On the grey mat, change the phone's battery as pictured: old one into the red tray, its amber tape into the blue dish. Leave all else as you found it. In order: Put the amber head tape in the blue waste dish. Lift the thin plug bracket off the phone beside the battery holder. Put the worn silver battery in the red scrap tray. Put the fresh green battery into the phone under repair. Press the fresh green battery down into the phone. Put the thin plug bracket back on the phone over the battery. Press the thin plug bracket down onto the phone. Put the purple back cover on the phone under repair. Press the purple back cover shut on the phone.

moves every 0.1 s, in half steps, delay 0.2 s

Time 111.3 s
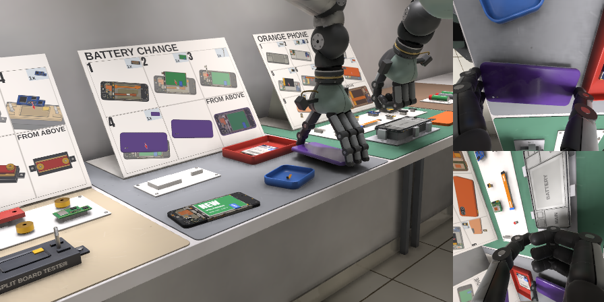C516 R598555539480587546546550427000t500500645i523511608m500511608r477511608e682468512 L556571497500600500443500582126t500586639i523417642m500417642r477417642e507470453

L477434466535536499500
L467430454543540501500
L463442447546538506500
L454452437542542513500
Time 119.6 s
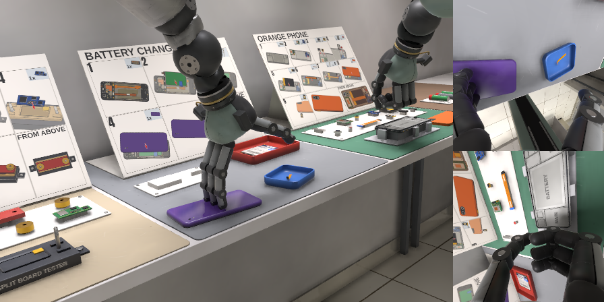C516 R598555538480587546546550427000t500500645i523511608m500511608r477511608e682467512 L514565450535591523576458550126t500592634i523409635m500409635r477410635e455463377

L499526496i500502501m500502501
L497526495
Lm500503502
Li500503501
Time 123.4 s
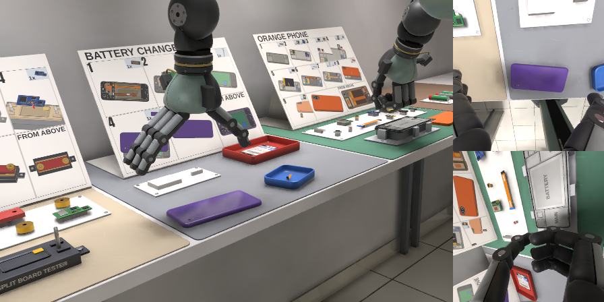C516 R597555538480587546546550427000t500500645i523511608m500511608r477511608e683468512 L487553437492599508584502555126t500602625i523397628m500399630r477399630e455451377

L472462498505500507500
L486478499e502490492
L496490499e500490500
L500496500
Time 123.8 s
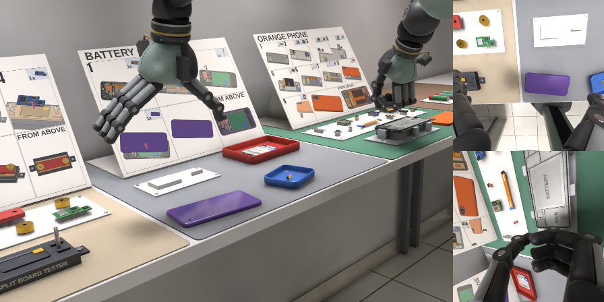C516 R597555538480587546546550427000t500500645i523511608m500511608r477511608e682468512 L478541437485598515583505555126t500602625i523397628m500399630r477399630e456448367

hold
hold
hold
hold
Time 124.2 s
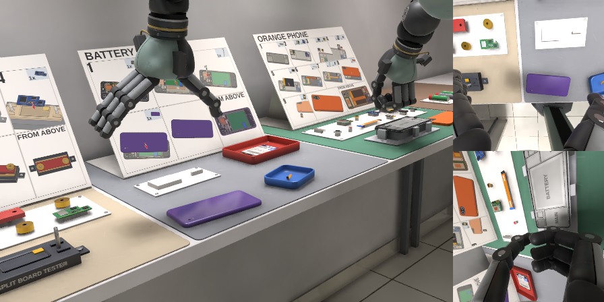C516 R597555539480587546546549426000t500500645i523511608m500511608r477511608e682468512 L477540438484598515583505555126t500602625i523397628m500399630r477399630e456447366

hold
hold
hold
hold
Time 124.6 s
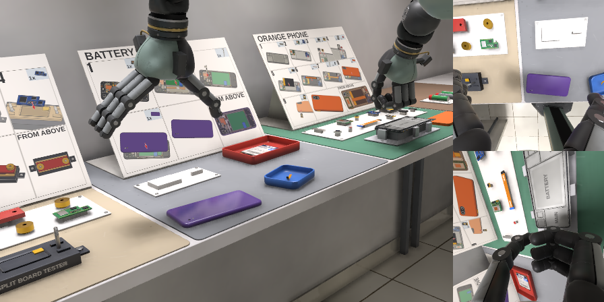C516 R597555539480587546546549427000t500500645i523511608m500511608r477511608e682468512 L477540437484598515583505555126t500602625i523397628m500399630r477399630e456447367

hold
hold
hold
hold
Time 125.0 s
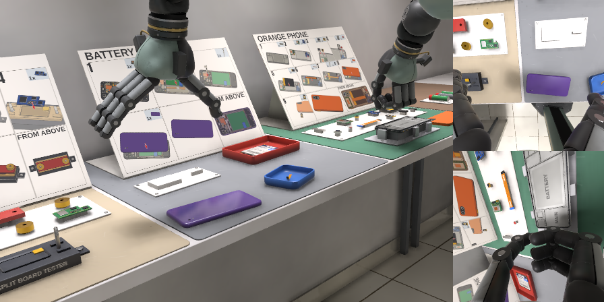C516 R597555539480587546546549427000t500500645i523511608m500511608r477511608e682468512 L477540438484598515583505555126t500602625i523397628m500399630r477399630e456447367

done
